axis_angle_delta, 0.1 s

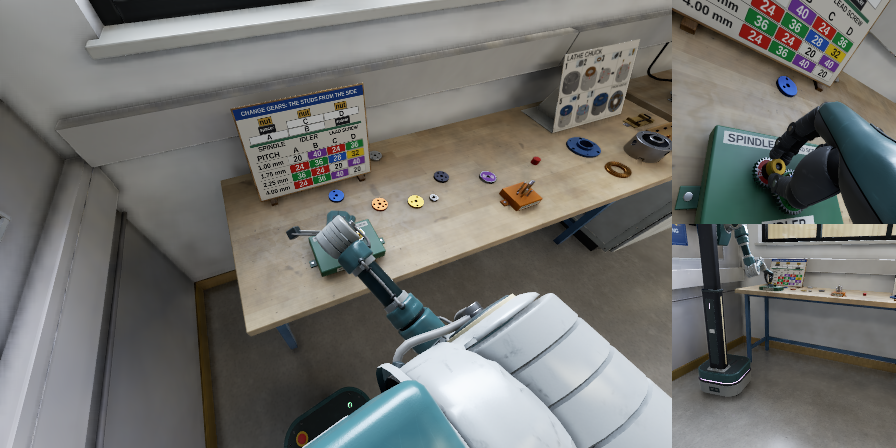R 492 -253 933, 7 -4 -100, 83 -55 8, 12, tips 13 27 124, 23 54 125, 8 55 126, -9 40 60, -21 40 55. Base. Head -30 54. Camera 115 -42 1597, 51 -29 -81, -50 -87 0

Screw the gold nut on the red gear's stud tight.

position: 0.0 0.3 0.0; rotation: 0.00 0.01 -1.00 26.9; gripper: 0.0; thumb: 0.4 2.1 -0.6; index: -0.2 -0.8 -0.3; middle: -0.3 -1.4 -0.7; ring: -0.1 0.0 -0.2; little: 0.0 0.0 -0.2
base: 0.0 0.0 0.0
head: 0.1 0.0
